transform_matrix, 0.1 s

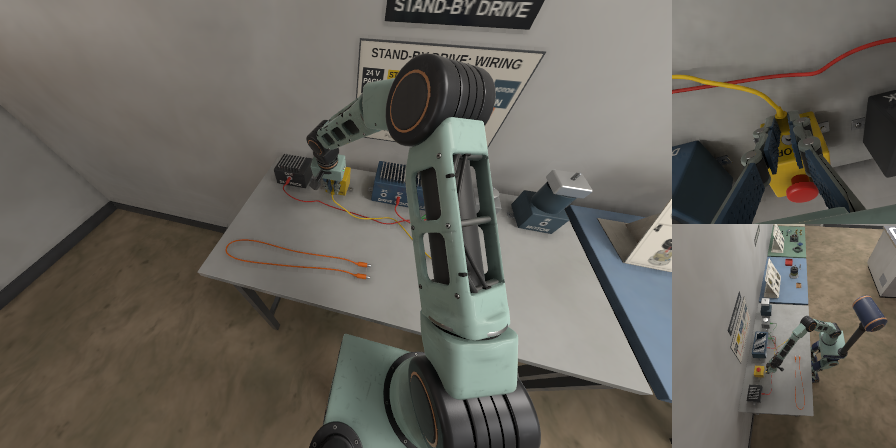R 589 322 61, 34 1 -94, -1 100 1, 13. Base. Camera -7 154 643, 59 16 -79, 25 -97 0
matrix: -0.940 -0.006 0.342 0.589 -0.002 1.000 0.013 0.322 -0.342 0.011 -0.940 0.061; gripper: 0.013
base: 0.000 0.000 0.000

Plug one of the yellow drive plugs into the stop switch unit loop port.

matrix: -0.940 -0.005 0.342 0.596 -0.001 1.000 0.013 0.321 -0.342 0.011 -0.940 0.061; gripper: 0.000
